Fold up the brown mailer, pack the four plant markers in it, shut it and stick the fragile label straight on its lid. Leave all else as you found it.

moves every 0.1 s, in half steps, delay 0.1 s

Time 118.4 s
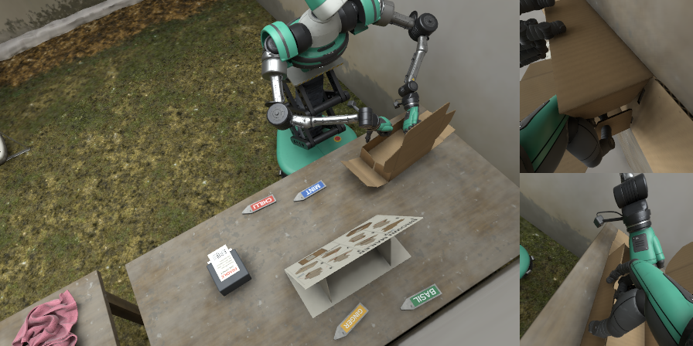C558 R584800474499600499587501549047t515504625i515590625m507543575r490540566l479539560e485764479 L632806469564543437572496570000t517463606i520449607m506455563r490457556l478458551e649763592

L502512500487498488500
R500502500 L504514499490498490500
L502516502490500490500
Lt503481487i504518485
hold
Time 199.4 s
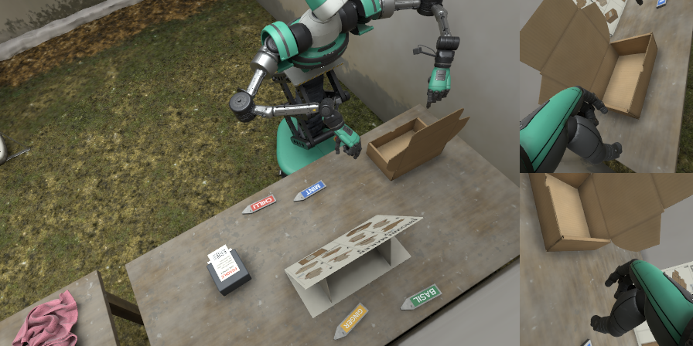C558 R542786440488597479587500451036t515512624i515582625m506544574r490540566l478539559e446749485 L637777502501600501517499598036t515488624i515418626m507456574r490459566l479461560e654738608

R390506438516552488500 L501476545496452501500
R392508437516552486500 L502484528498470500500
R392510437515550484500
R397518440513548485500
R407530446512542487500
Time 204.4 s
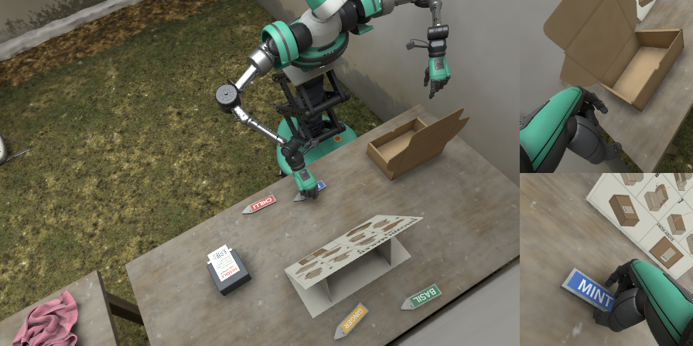C558 R509813419500600500550500413025t515522624i515581625m506544574r490540566l478539559e434748495 L638774509501600500495501600036t515488624i515418626m507456574r490459566l479461560e653736615

Rt504535486i505462489r500500497l501501497
Rm500500497r500500497
Rt504531487i505463488m500500497r500500497l501500498
Rt503530487m500500497r500500497l500500498
Rm500500497r500500497l500500498
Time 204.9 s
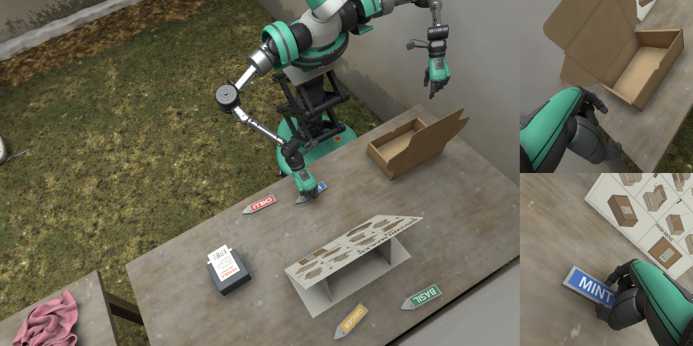C558 R509813418500600499549499413015t515531623i520577625m506544569r490540562l479540556e434748495 L637774508501600500495500600036t515488624i515418626m507456574r490459566l479461560e653736615

Rt505531486m500500497r500500497l500500498
R501502504
R501488504t509531486i496464487m500500497r500501498l500501498
R501462504
R502428502t511532485m500501497r500501498
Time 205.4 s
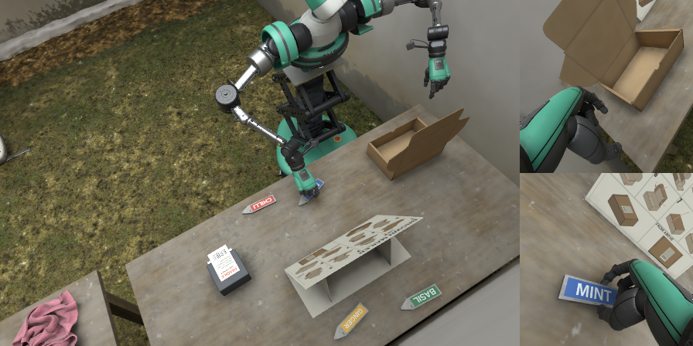C558 R509812419499600500549500413015t513530623i520576625m506544565r490541558l479540552e433747495 L638774508501600500495500600036t515488624i515418626m507456574r490459566l479461560e653736615

R522418509500502500500i502465488r500501498l500501499
R556432525500504500500
R588456540500506500500t501533485i505466489r499501499l500501499
R609476548500508500500
R617486549500506502500t498532486r499501500e570528456
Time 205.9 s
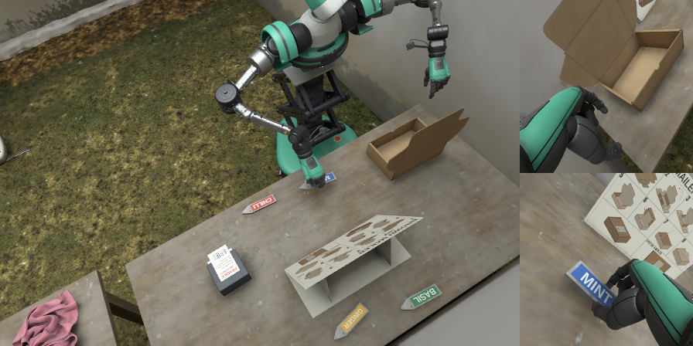C558 R522797425500600500546500411015t522530623i514576625m506545563r490542556l478542551e439749490 L637774508501600500495500600036t515488624i515418626m507456574r490459566l479461560e653736615

R620486546500504502500e582526454
R621480540498504500500e593522456
R622478535t498532486i506465489e602520460
R625472530500498500500e607512465
R624470527500496500500
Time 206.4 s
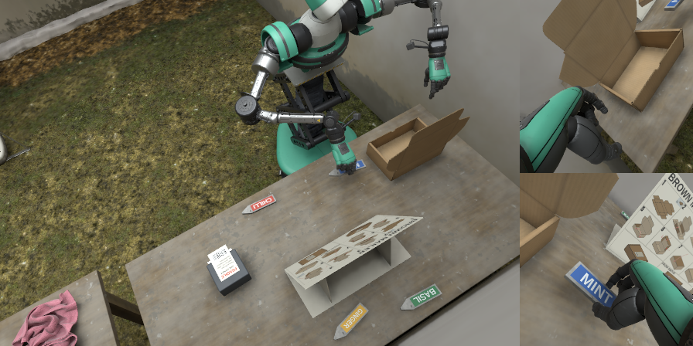C558 R553792434499600500543500410015t520530623i514576625m506545563r489543556l478542551e463754479 L637774508501600500495500600036t515488624i515418626m507456574r490459566l479461560e653736615

R623472529t498532486
R621478538498498498500
R619488548e610496499
R614494555500498500500e606494506
R611500562e603496515
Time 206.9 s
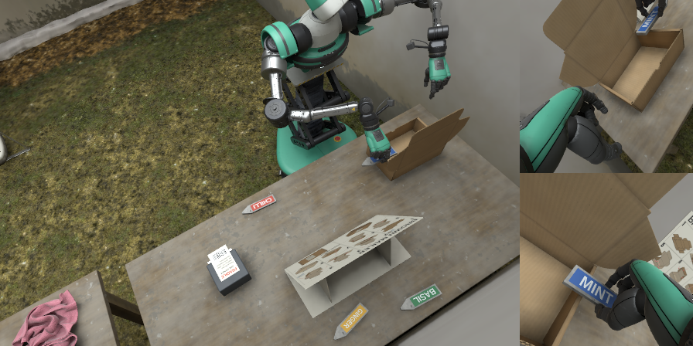C558 R584788443499600500545501411016t516530623i514576625m506545563r489543556l478542551e492754476 L638774508501600500495500600036t515488624i515418626m507456574r490459566l479461560e653736615

R607508571e601500523
R598520567498500498500e590504530
R582542558e575512533
R555564539e549524528
R527580519e521532520
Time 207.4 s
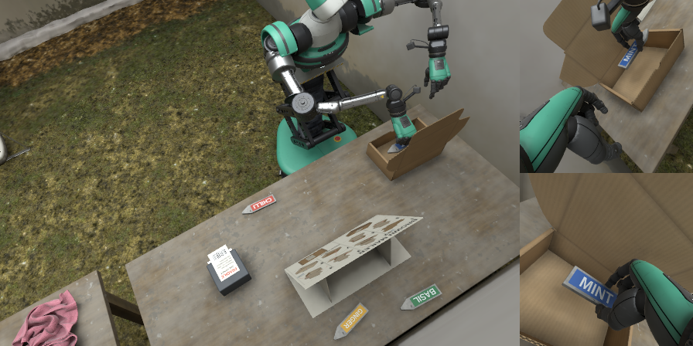C558 R609794458499600500546501411016t515530623i514576625m506545563r489543556l478542551e514756483 L638774508501600500495500600036t515488624i515418626m507456574r490459566l479461560e653736615

R505586505e501536512
R496582499e494534511
R496564501e496526509
R498544500
R500526502
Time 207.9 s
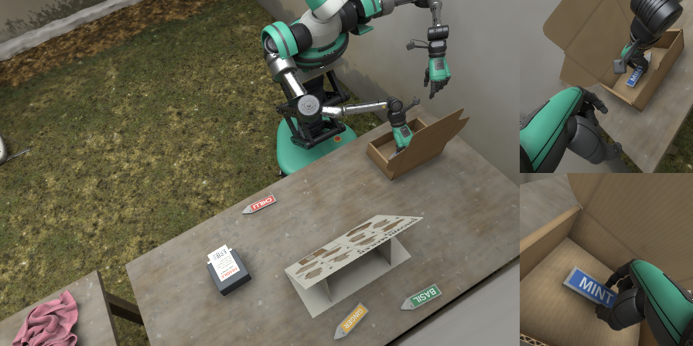C558 R611813459499600500546501411016t515530623i514576625m506545563r489543556l478542551e514763486 L638774508501600500495500600036t515488624i515418626m507456574r490459566l479461560e653736615

hold
hold
hold
R498516500t501517494i503481496
R498514500t500501500i500500501
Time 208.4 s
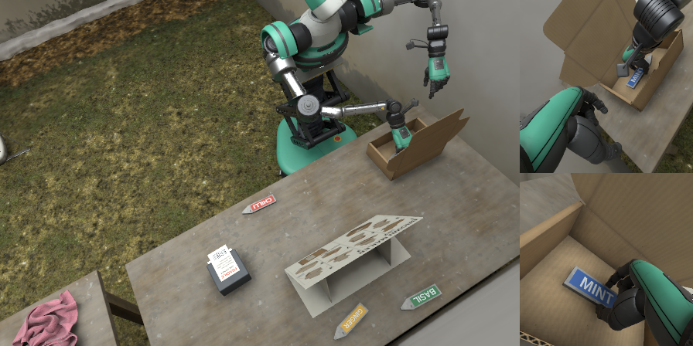C558 R611813460500600499545499411016t515530623i514576625m506545563r489543556l478542551e514763486 L637774509501600500495500600036t515488624i515418626m507456574r490459566l479461560e653736615

R498512500t500499500i500501500
R498506500t500499500i500502500
R498490498t500498500i500502500
R498466498t500497500i500503500
R500428500t501486500i501508500m500499504r500499502l500499503
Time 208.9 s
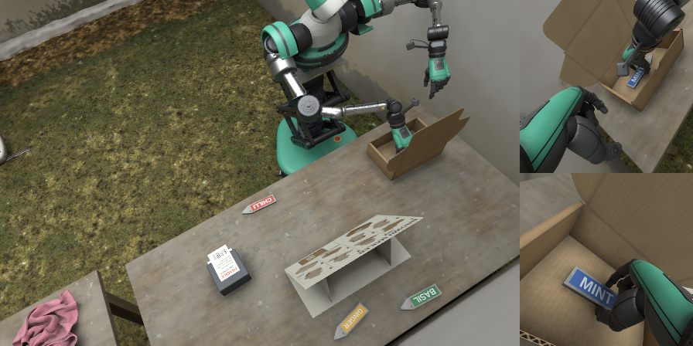C558 R611811459499600500546500411021t514527623i514580625m506545563r489543556l478542551e513762485 L638774508501600500495500600036t515488624i515418626m507456574r490459566l479461560e653736615

R496406499t501484500m500499506r500498506
R470408486500502500500t500488501i501503501m500500506r500500505l501498506e474464475
R438428470502502498500i501498501m500500506r500500503l501499503e444472467
R409452456503504495500i501496500m500500505r500500502l500500503e412488464
R391472448505504495500i500496500m500499504r500500502l500500502e393500470
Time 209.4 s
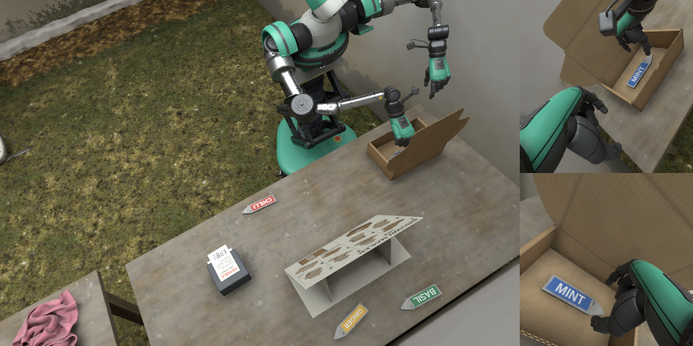C558 R600791455502600500544499410037t515512624i515584626m506544572r490541562l478540556e503755479 L638774508501600500495500600036t515488624i515418626m507456574r490459566l479461560e653736615

R382486444505504497500e385504478
R382486444503504497500m500500501r500500502e385498488
R382488446503504495500l501500501e385496496
R382490446503504495500e386494504
R382494446505502495500r500499501e388490512
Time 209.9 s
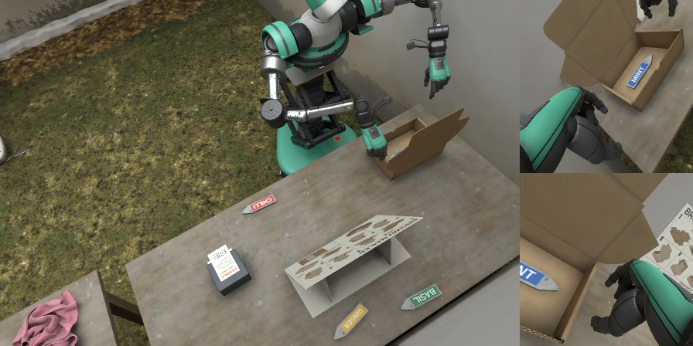C558 R570787441506600502541499409036t515512625i515581626m506544574r490541565l479540559e474755477 L638774508501600500495500600036t515488624i515418626m507456574r490459566l479461560e653736615

R380498446505500495500l500499501
R380502448503500495500r500499501
R381504450503500495500
R381506450505498495500
R381508450505496495500
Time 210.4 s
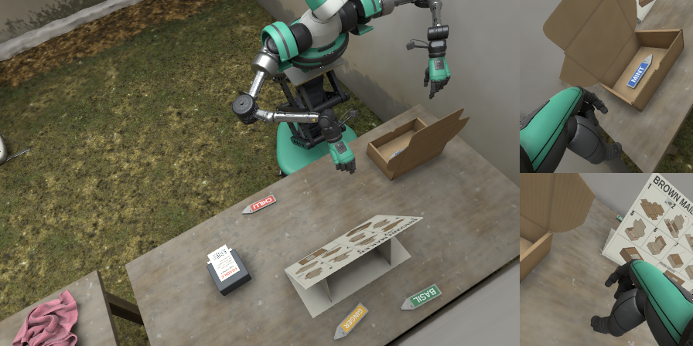C558 R540788429511599505541500409036t515512625i515581626m506544574r490540566l478539560e448751485 L637774508501600500495500600036t515488624i515418626m507456574r490459566l479461560e653736615

R379510452503498495500
R380510454503498495500
R376508457503498495500
R377504461503500493500
R376502465503500493500
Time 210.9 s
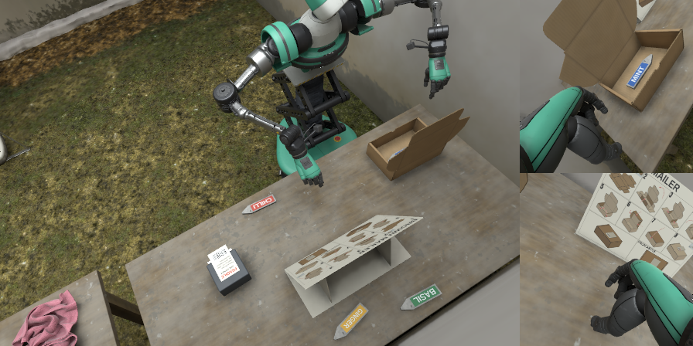C558 R509790418515599508543500410036t515512625i515581626m506544574r490540566l478539560e431744497 L638774508501600500495500600036t515488624i515418626m507456574r490459566l479461560e653736615

R374500468503500495500
R371500472503502495500
R372498474503502495500
R372496476503502495500
R375498478503502495500
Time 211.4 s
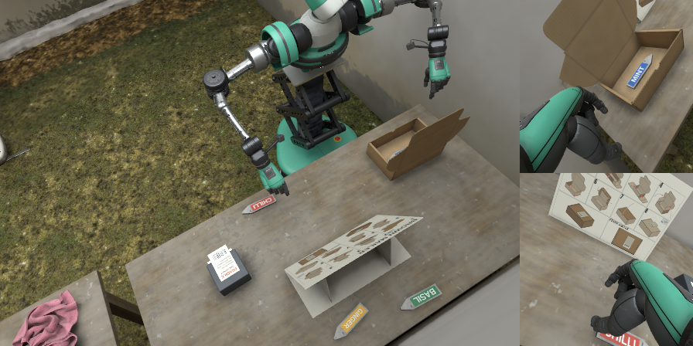C558 R476789412520598509542500409036t515512625i515581626m506544574r490540566l478539560e423735506 L637774508501600500495500600036t515488624i515418626m507456574r490459566l479461560e653736615

R381508478503502495500
R396522481503502495500
R434546488
R471564496
R494550499
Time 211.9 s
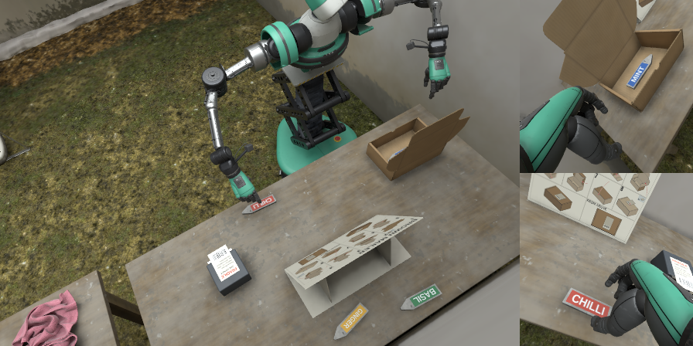C558 R455798408523597511541500409036t515512625i515581626m506544574r490540566l478539560e423736506 L637774508501600500495500600036t515488624i515418626m507456574r490459566l479461560e653736615

R500520500
hold
hold
hold
hold
R503528493
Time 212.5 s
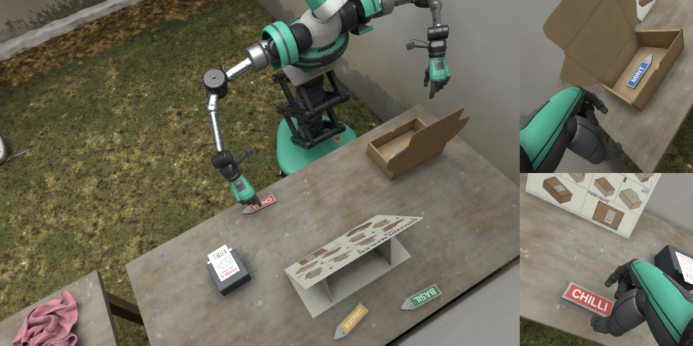C558 R455800408523597511541501409036t515512625i515581626m506544574r490540566l478539560e423737506 L637774508501600500495500600036t515488624i515418626m507456574r490459566l479461560e653736615

R504554489500498500500
R502564491500498500500
R501552496
R500538500
R500524502
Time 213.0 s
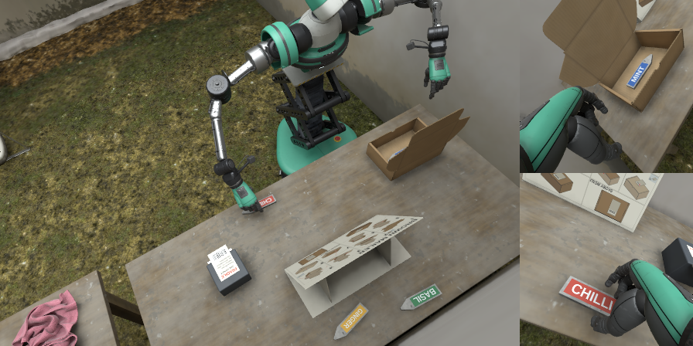C558 R455812407523597511542501409036t515512625i515581626m506544574r490540566l478539560e426743502 L637774508501600500495500600036t515488624i515418626m507456574r490459566l479461560e653736615

R498510500
Ri500501500
hold
hold
Rt500505500i500495500
hold
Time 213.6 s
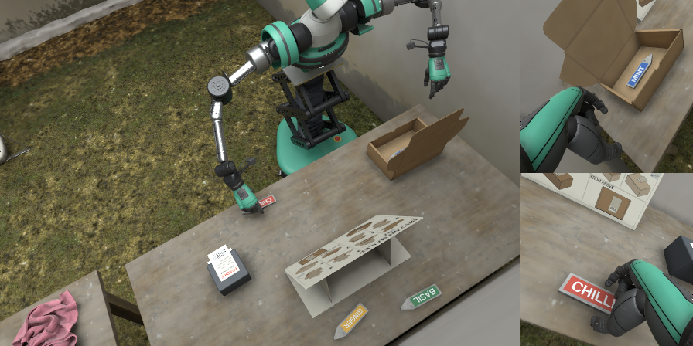C558 R455813406523597510542500409036t515512625i515581626m506544574r490540566l478539560e426743502 L638774509501600500495500600036t515488624i515418626m507456574r490459566l479461560e653736615

hold
Rt500504500
Rt500504500i500495500
Rt500504500
Rt500505500
Ri499495500
Rt499505500
Ri499494500
